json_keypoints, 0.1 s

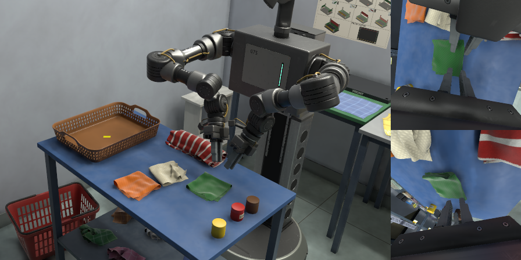R 461 56 87, 37 44 -82, -91 0 -41, 18. L 460 116 86, 39 -25 -88, -91 1 -41, 18. Base. Camera 1591 918 947, -67 -58 -47, -68 73 7
{"right": {"points": [416.5, 3.5, 185.5, 478.5, 55.9, 95.1, 443.6, 56.1, 79.4]}, "left": {"points": [412.2, 147.0, 191.9, 442.4, 116.7, 78.3, 476.7, 116.3, 93.7]}, "base": [0.0, 0.0, 0.000]}

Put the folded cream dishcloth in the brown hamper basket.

{"right": {"points": [419.9, 1.8, 188.2, 480.5, 52.6, 96.0, 445.2, 53.4, 81.2]}, "left": {"points": [415.1, 149.1, 193.8, 443.4, 117.4, 80.0, 477.9, 117.4, 94.8]}}
